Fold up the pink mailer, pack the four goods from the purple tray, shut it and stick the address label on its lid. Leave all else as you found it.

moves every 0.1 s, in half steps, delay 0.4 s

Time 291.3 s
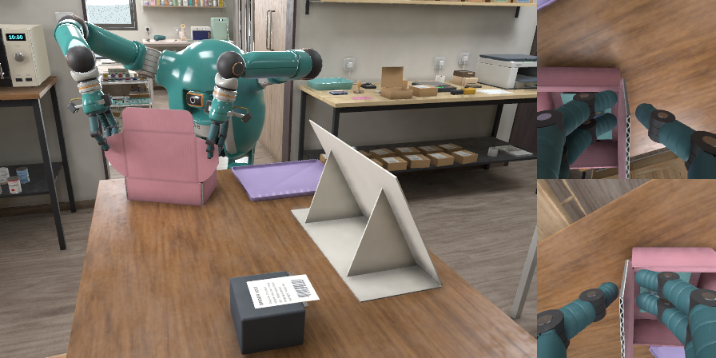C522 R387591535521597490514507599013t500485646i512515647m488515647e344519608 L463590523477597497484493402014t500516645i512484647m488485647e530539577

Rt500500499i500499499m500494499 Lt500495500i500505499m500502499
Rt500513493i500489495m500491496 Lt500488494i500510495m500510495
R500502500t500526484i500480489m500483490 Lt500477485i500519489m500520489
Rt500534477i500474485m500476486 Lt500469477i500526484m500527484
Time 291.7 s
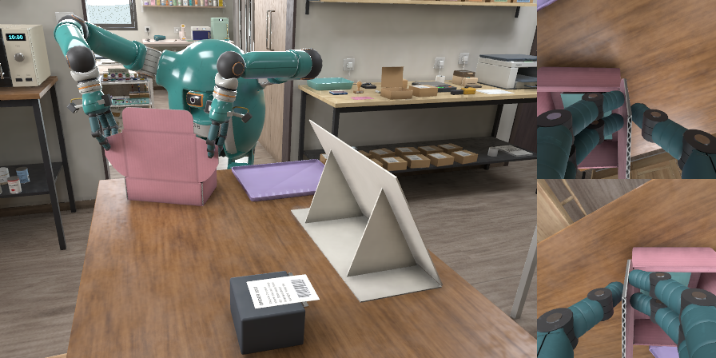C522 R387591535521597490514507599002t500491646i512509647m488510647e344519608 L463590523477597497484493402002t500510646i512491647m488491647e530539577

Rt500532478 Lt500470479m500526485
hold
hold
Re494508501
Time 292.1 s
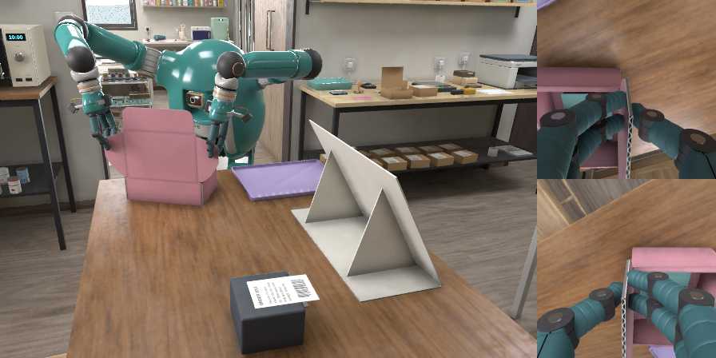C522 R387591535521597490514507599000t500493645i512508647m488507646e344519608 L463590523477597497484493402000t500508645i512493646m488493647e530539577

Re484524501
Re478536499
Re480538498
Re483540496
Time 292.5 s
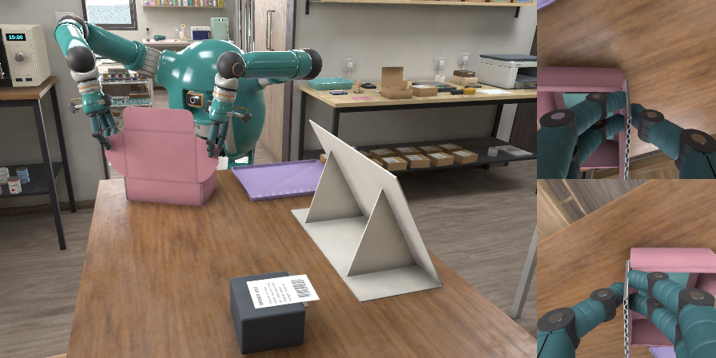C522 R387591535521597490514507599000t500494645i512508646m488507646e344519608 L463590523477597497484493402000t500507644i512494646m488494646e530539577

Re485540498
Re486542497
Re488544496
R500498500e488544496
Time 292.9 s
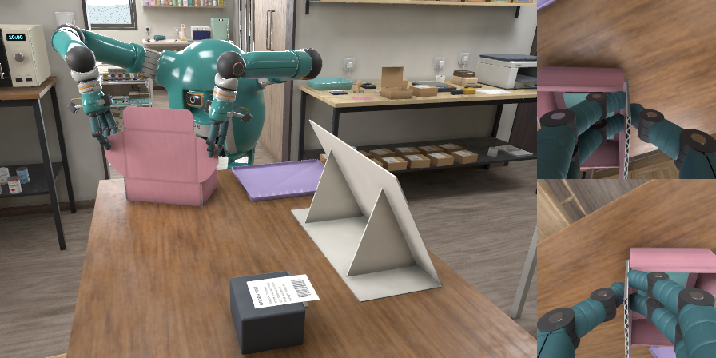C522 R387591535521597490514507599000t500494645i512507646m488507646e341526607 L463590523477597497484493402000t500507644i512494646m488494646e530538577

hold
hold
hold
Re496564493
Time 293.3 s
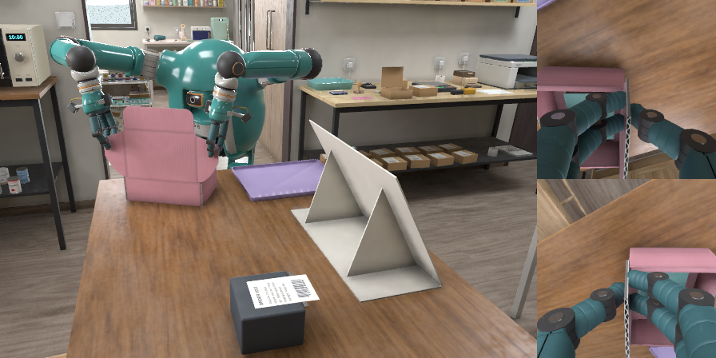C522 R387591535521597490514507599000t500494645i512507646m488507646e338535606 L463590523477597497484493402000t500507644i512494646m488494646e530538577

R500500500500498500500
Re497576492
Re504618483 Le498500501
Re519664474
R493504500499504498500e524650478 L497500499498502501500
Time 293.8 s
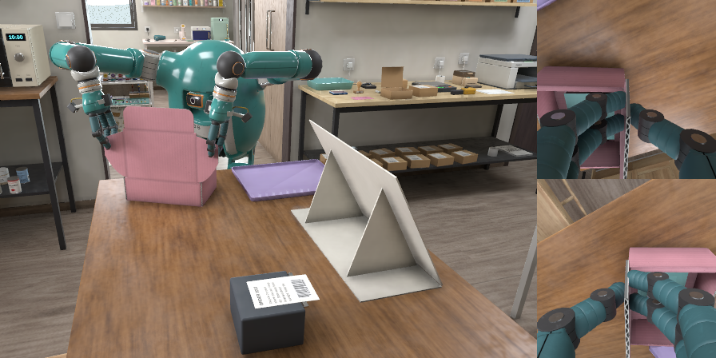C522 R387591535521597490514507599000t500494645i512507646m488507646e338538606 L463590523477597497484493402000t500507644i512494646m488494646e530539577

Re527616486
R494504501501510497500e519564493 L496500505501494502500
R501498506503524498500e499510503 L500498507504476502500
R506498510505536497500e483482511 L500498512506464501500
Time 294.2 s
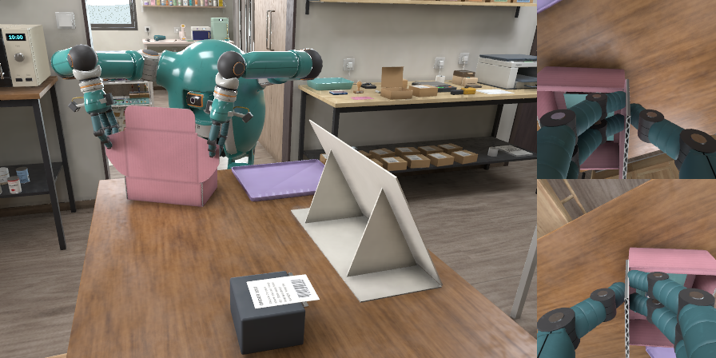C522 R388590536520597491511507599000t500494645i512508646m488507646e339549603 L464590523477597497484493402000t500507644i512494646m488494646e531539577

R507498512506540494500e480482513 L498498515507460503500
R508500514507540493500 L497500514507460503500
R508500514509542495500 L495500515508458502500
R510498513507542496500t500530480m500475486 L495498515508458502500
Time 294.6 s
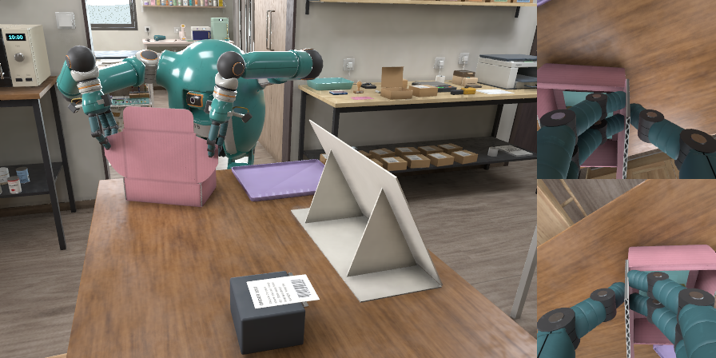C522 R387591536521597489521506598000t500494645i512507646m488507646e342565602 L463590524476597496491494401000t500507644i512494646m488493646e531538577

R512498512506540494500 L492498514508460505500
R512500512507540493500 L491500515508460505500
R514500510507542493500 L490500514508460505500
R515500509506542494500 L490498514508460505500
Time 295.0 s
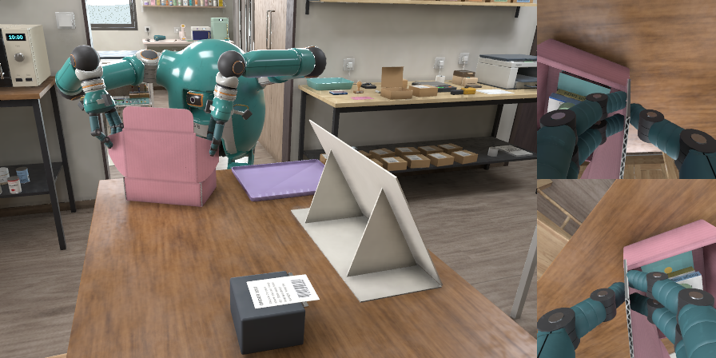C522 R388591539521597487550501587000t500494645i512507646m488507646e339563604 L463590527477597494522499402000t500507644i512494646m488493646e534537579

R517498508505540492500 L488498515508460505500e500484504
R518498510506540491500 L486498516508460505500e500484504
R518500510506542491500 L485500514508458505500e498492501
R520500506506540491500 L483500511508460505500
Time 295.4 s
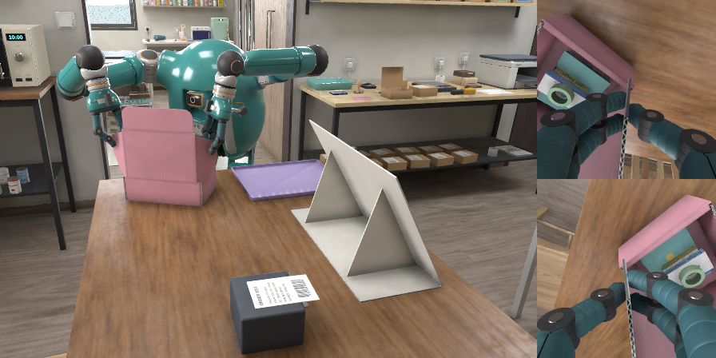C522 R390591541520597486574495567000t500494645i512507646m488507646e338564605 L462590529476597492550506414000t500507644i512494646m488493646e535536580

R522500505506540491500 L480500510508460505500
R524500504506540491500 L477500512506460506500
R525500503506540491500 L476500510506460506500
R525504506503536493500 L478502514504464507500
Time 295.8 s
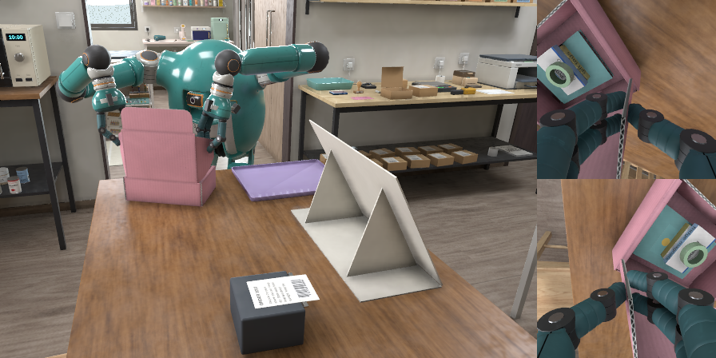C522 R394591543520596483591488540000t500494645i512507646m488507646e338565605 L460590532476597490574512434000t500507644i512494646m488493646e536534580

R523512519494528494500 L485510526495474508500
R520520532485518498500i500473484m500476485 L493520537484484508500
R515530540473508502500 L498530546474494507500t500472481i500528484
R512540542465500505500e468546539 L502540546466500507500
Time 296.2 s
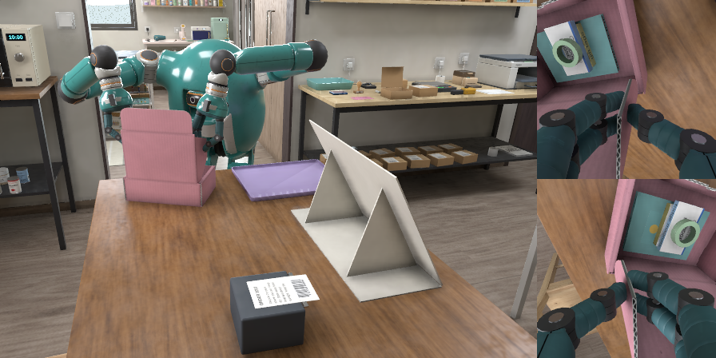C522 R398591544520596481598482510000t500494645i512508647m488507646e339566604 L456590534476596488590518460000t500507644i512493646m488494646e534533580

R508546540461498505500e471554544 L503546543462504507500
R506544532465498505500e476546541 L502544537465506505500e526536505
R505536523473496505500t500528481i500471482m500477487e489524523 L500536526474504504500e525580499
R503528512482496504500e489524521 L501528516482504502500t500472482i500529482m500524487e521602499
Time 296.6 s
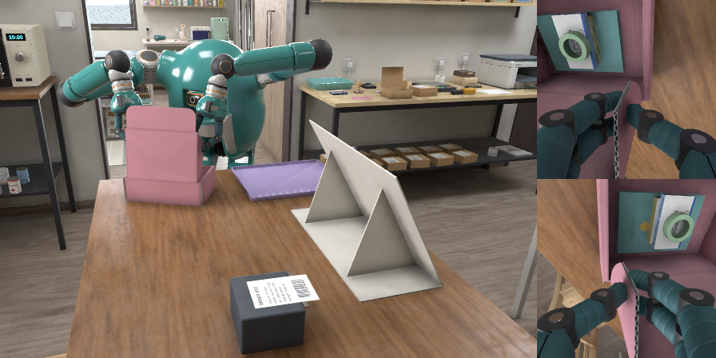C522 R402595549517593467598481497000t500494644i512509647m488506646e336570607 L454593540473593473594519472000t500506644i512492647m488495646e539532583

R502524511486496504500 L503526512484504501500e517594501
R502524511486496504500 L500524512485502502500e515580505
R503534512480496505500e496542528 L501534513479502501500e511592510
R501544513469496507500e502574546 L502544515469504503500e511610521
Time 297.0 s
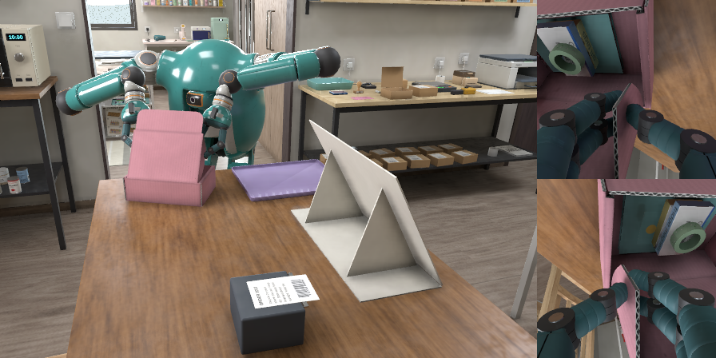C522 R403602556513581443599486502000t500494644i512509647m488506645e330579616 L455601547469581450593514466000t500506644i512491648m488495645e546541584

R502538511474498507500e506570543 L503538512473504502500e511588521
Re505536523 L501522506488502500500i500530481
R500506500
R500506500501498502500
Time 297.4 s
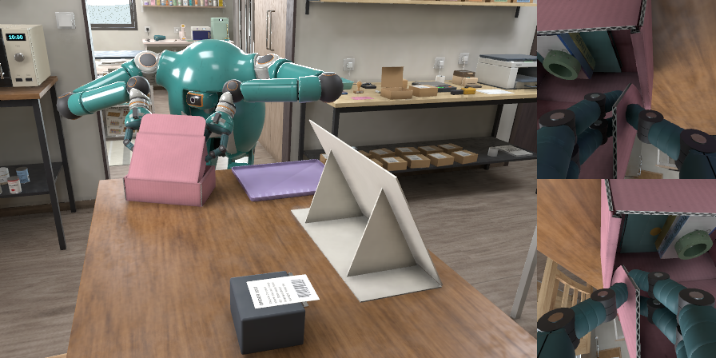C522 R403606558512572432599489506000t500495644i512509647m488507645e328585621 L456605549468572439592510463000t500506644i512492648m488495646e549560586

R502506499
Rt500527482i500470481
hold
Rt500526484i500472483m500478488 Lt500474484i500529483m500523487
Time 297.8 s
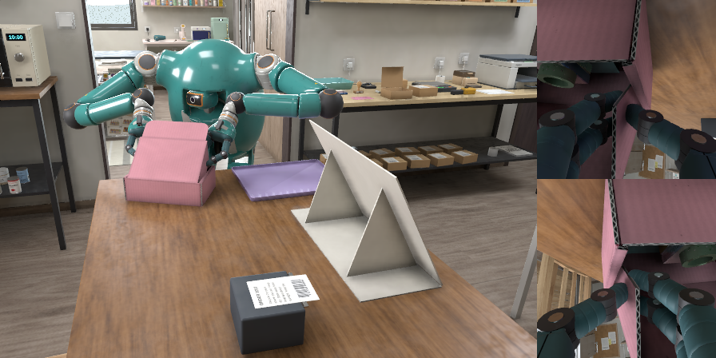C522 R403610559510563423599493507000t500495644i512509647m488507645e329594627 L456609550466563430592507461000t500506644i512492648m488494646e551571589

Rt500513493i500485493m500489495 Lt500487494i500515493m500512495
R500504500t500499500i500501500m500500501 L498504501t500501500i500499500m500500501e498512501
R500502500t500499500i500502500m500502500 Lt500502500i500498500m500499500e499518503
R500502500504500500500t500498500i500503500m500503500 L500502500t500502500i500497500m500497500
R500500500t500497499i500503499m500504499 L502500499502500499500t500503499i500497499m500496499e499512503
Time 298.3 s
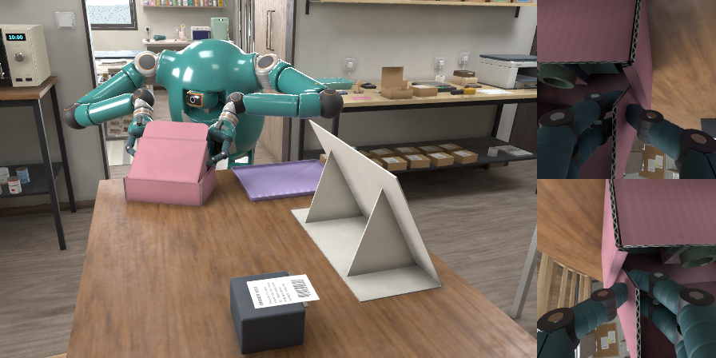C522 R403610559510563423599493508000t500495644i512509647m488507645e329595627 L456609550466563430592507461000t500506644i512492648m488494646e551571589

R500500500503500501500t500491500i500509499m500509500 L500500500502500499500t500509500i500491499m500489499e500516504
R498486513512498500500t500480500i500516499m500517501 L507488512512500497500t500520500i500484499m500482500e500508504
R495468534526498496500t500473501i500522500m500524501 L518466529527500495500t500528501i500478500m500476501e503492501
R482454544534496498500t500475501i500522500m500524501 L529458536532508487500t500529501i500474500m500473501e515470502
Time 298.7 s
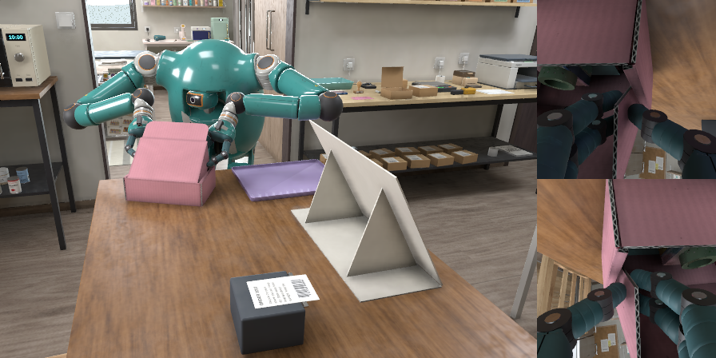C522 R403611560511564424599492507002t500491645i512511648m488509646e329595627 L456609551466564431592507461002t500510644i512489648m488492647e551573589

R467446542535490504500t500485501m500516500 L541458529524522478500t500527501i500473500m500472500
R446440531529482513500t500493500 L548464513514534473500t500520500i500477499m500476499
R428442516520472521500 L548476498502542473500
R422440499513464525500 L545482489493546474500t500505500
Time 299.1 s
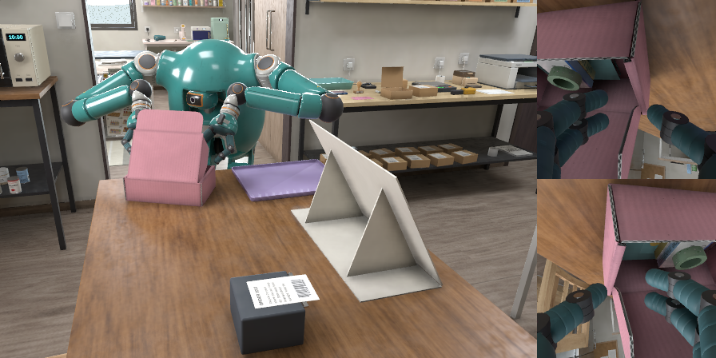C522 R402606564513573433599490507042t500470645i512528647m488528647e328591625 L459605555467574441592510461042t500532645i512472647m488473647e551574590

R426436487512460528500 L545486486492548472500m500497500
R446432470512460528500 L545486486492548472500
R475430448513458525500e519432455 L544486484490548473500
R500430432513458525500e537426435 L541488482490548473500
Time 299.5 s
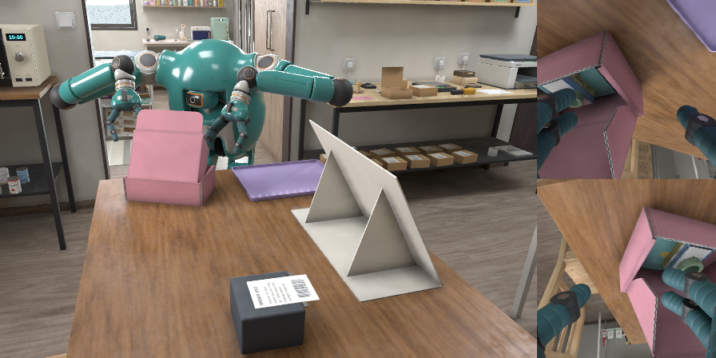C522 R392595570513585448598496518063t500459645i512539647m488539647e321576626 L467599558469583454582499442089t500554645i512448647m488448647e559562594

R518434426512460523500e552424428 L536490478491548475500
R538442425513458520500e565420427 L531492474490550476500
R556454430512456519500e574418433 L526494470491550477500
R572470441513456518500e583428437 L521494466492548476500
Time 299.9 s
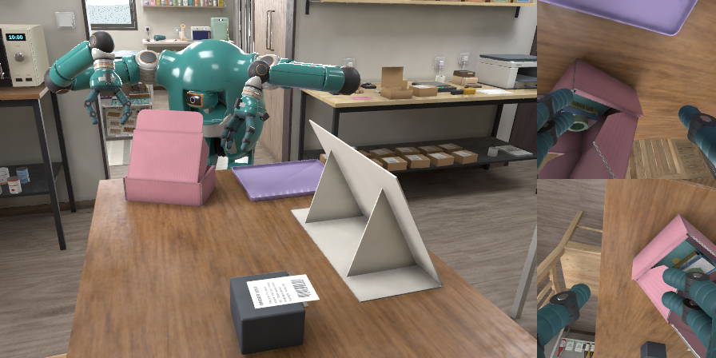C522 R380579562510592462585512551064t500459645i512540647m488540647e319562624 L478595555471587460550478416094t500556646i512445646m488445646e566554600

R587486454512458516500e593450438 L516496462492550476500
R596500462513458513500e597460444 L512502459492550479500
R599502467512460512500 L508500455493550481500
R601506470512460512500 L502504454493550481500
